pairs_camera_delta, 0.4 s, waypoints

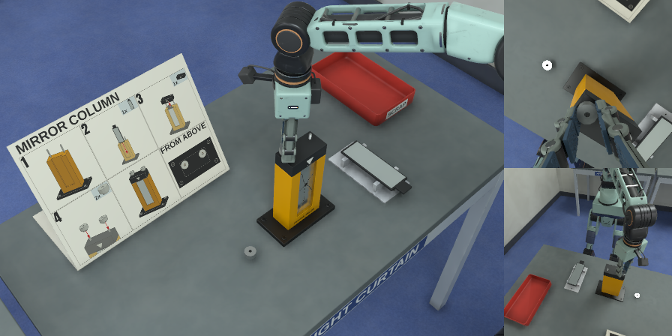R 70 -41 1214, 0 65 76, -1 -76 65, 24. Base. Camera 1128, 0 -66 -75

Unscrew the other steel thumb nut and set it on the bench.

position x=-1 y=+3 z=+0 rotation rx=-0.1 ry=-34.2 rz=-40.0 grip=-24 | base forward=+0 left=+0 turn_left=+0.0
